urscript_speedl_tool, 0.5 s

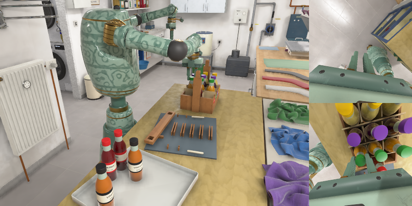R 211 419 1235, 1 100 -1, 92 -1 -40, 28. L 134 280 1845, 0 100 0, 9 0 -100, 16. Base. Camera 1440, -1 42 91, 100 2 0

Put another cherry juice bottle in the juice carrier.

speedl(in_tool([0.000, 0.000, -0.023, 0.00, 0.00, 0.00]), a=5) # right
rq_move(162) # right
speedl(in_tool([0.000, 0.000, 0.000, 0.00, 0.00, 0.00]), a=5) # left
rq_move(217) # left
set_base([0.000, 0.000, 0.000])
